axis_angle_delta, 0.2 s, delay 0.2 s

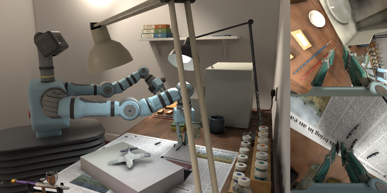R 548 -331 20, 1 7 -100, -97 24 0, 15. L 662 44 105, 47 -56 -69, 8 -75 66, 25. Camera 23 -1297 462, 34 92 -22, 94 -35 -3

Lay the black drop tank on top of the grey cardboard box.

right position: 0.1 -0.1 -0.4; rotation: 0.89 0.46 -0.01 0.5; gripper: 0.1
left position: 0.1 -0.1 -0.1; rotation: 0.52 0.85 -0.02 0.1
